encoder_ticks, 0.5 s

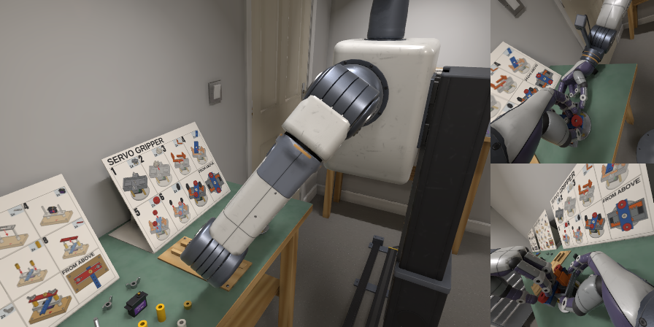R joints 33 49 -86 95 8 25 111, 367 -38 52, -36 90 -26, 93 37 -1, 47, tips 15 15 124, 24 77 125, 6 77 125, -10 43 56, -22 42 51. L joints 31 31 -79 132 9 -80 50, 319 -7 84, -1 0 -100, -80 61 1, 27, tips 15 -25 125, 23 -67 125, 7 -67 125, -10 -40 66, -21 -39 60. Torso joints 826. Base. Camera -71 757 596, 48 -78 -39, -86 -52 -1
2419,2611,1064,3134,2141,2333,3310,47,15,15,124,24,77,125,6,77,125,-10,43,56,-22,42,51,2395,2398,1150,3546,2150,1134,2621,27,15,-25,125,23,-67,125,7,-67,125,-10,-40,66,-21,-39,60,826,0,0,2048

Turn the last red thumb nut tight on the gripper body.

2418,2611,1065,3134,2141,2333,3309,32,16,29,122,23,70,124,5,71,123,-10,43,56,-21,42,51,2302,2290,1172,3528,1957,911,2807,27,15,-25,125,23,-67,125,7,-67,125,-10,-40,65,-21,-39,60,826,0,0,2048
